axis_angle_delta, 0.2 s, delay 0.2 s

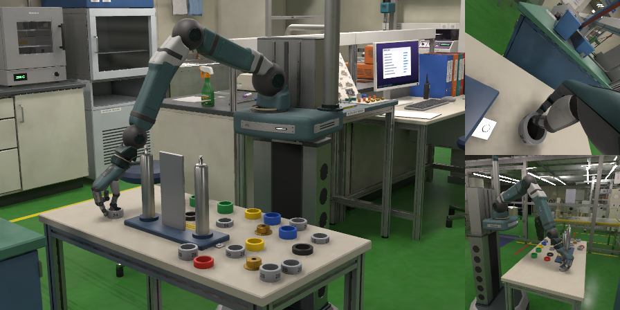R 614 -225 22, -5 2 -100, 92 -40 -5, 0, tips 15 38 124, 16 54 126, 6 44 63. Base. Camera 1878 1120 593, -80 -56 -22, -57 82 -1

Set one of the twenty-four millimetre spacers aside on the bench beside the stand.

position: 0.0 0.0 0.7; gripper: 0.9; thumb: 0.0 -1.1 0.0; index: -0.1 1.3 -0.1; middle: 0.0 0.0 0.2
